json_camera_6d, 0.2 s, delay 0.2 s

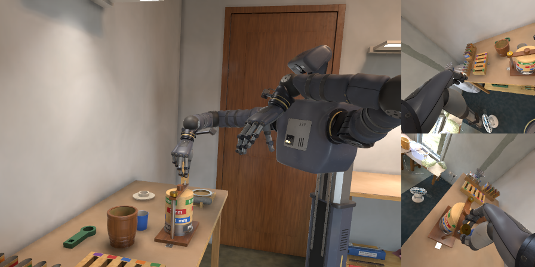R -62 162 1161, -4 99 12, -27 11 -96, 22, tips 15 26 124, 25 62 126, 6 63 125, -10 42 56, -22 42 51. L 167 46 864, -4 99 12, 91 -1 42, 96, tips 15 12 123, 21 -106 124, 4 -106 125, -13 -107 122, -28 -104 102. Base. Camera 528, 4 -99 -12
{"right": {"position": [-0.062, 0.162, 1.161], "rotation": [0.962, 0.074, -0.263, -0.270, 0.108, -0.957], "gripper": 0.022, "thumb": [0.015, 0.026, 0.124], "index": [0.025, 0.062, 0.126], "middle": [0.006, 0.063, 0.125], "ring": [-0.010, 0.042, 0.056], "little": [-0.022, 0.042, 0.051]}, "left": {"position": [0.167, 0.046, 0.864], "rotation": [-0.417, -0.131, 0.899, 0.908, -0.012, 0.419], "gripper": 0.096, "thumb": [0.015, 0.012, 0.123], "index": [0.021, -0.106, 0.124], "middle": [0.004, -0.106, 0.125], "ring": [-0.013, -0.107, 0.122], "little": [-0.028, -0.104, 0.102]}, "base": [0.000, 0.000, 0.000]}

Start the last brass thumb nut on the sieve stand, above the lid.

{"right": {"position": [-0.063, 0.170, 1.163], "rotation": [0.960, 0.075, -0.268, -0.275, 0.108, -0.955], "gripper": 0.007, "thumb": [0.017, 0.040, 0.121], "index": [0.023, 0.055, 0.123], "middle": [0.006, 0.057, 0.123], "ring": [-0.011, 0.042, 0.056], "little": [-0.022, 0.042, 0.051]}, "left": {"position": [0.168, 0.046, 0.865], "rotation": [-0.417, -0.131, 0.899, 0.908, -0.010, 0.419], "gripper": 0.096, "thumb": [0.015, 0.012, 0.123], "index": [0.021, -0.106, 0.124], "middle": [0.004, -0.106, 0.125], "ring": [-0.013, -0.107, 0.122], "little": [-0.028, -0.104, 0.102]}, "base": [0.000, 0.000, 0.000]}
